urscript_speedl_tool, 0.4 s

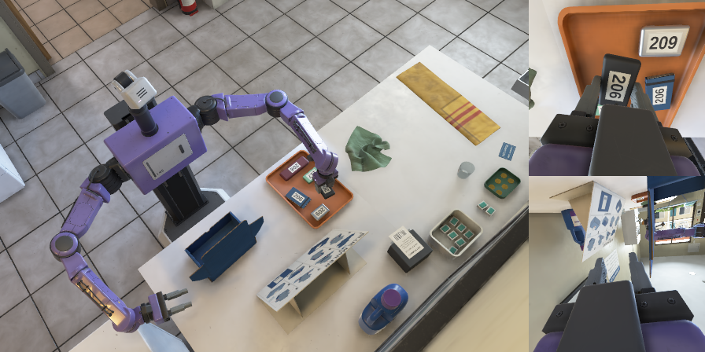R -393 1453 335, 91 17 38, -38 1 92, 39. L 129 1564 816, 1 100 0, -88 1 -47, 51. Base. Camera 1637, -7 87 49, 100 8 0

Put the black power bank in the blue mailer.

speedl(in_tool([0.000, 0.000, 0.000, 0.00, 0.00, 0.00]), a=5) # right
rq_move(148) # right
speedl(in_tool([-0.084, 0.257, -0.059, 0.00, 0.01, -0.18]), a=5) # left
rq_move(132) # left
set_base([0.000, 0.000, 0.000])
